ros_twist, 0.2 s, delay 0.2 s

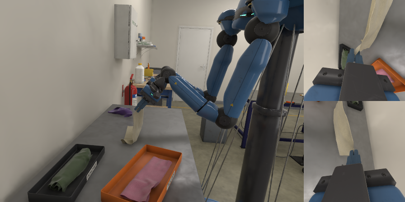R 540 -161 202, 54 50 -68, 78 0 62, 2. L 548 88 194, 62 0 -79, -79 -1 -62, 5. Base. Camera 418 998 469, 7 -97 -24, -100 -8 5

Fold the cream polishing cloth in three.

right_twist: {linear: {x: -0.107, y: -0.001, z: -0.104}, angular: {x: 0.00, y: 0.00, z: 0.00}}
right_gripper: {position: 0.000}
left_twist: {linear: {x: -0.105, y: 0.003, z: -0.101}, angular: {x: 0.00, y: 0.00, z: 0.00}}
left_gripper: {position: 0.000}
cmd_vel: {linear: {x: 0.000, y: 0.000}, angular: {z: 0.00}}
